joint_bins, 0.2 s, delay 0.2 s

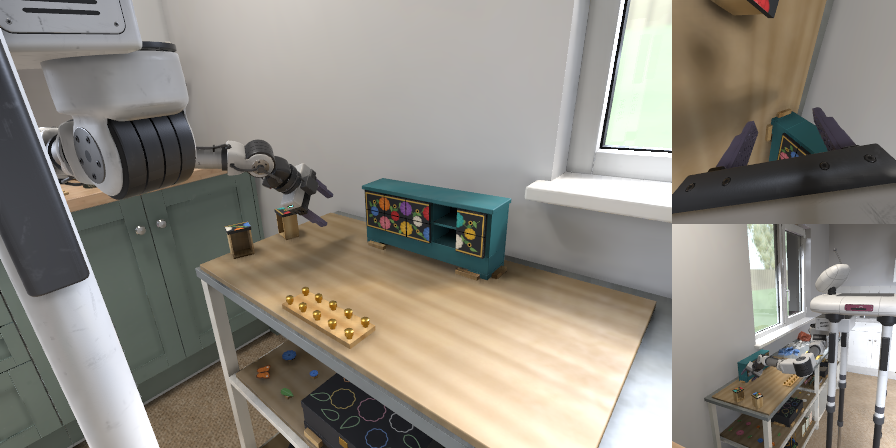R joints -100 86 104 126 -56 -40 -150, 698 204 117, 70 -10 -71, 68 38 63, 76. Torso joints 649. Base. Camera 99 -490 427, 63 69 -36, 71 -70 -8

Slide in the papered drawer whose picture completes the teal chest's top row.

127 129 121 107 91 112 115 176 131 128 128 128
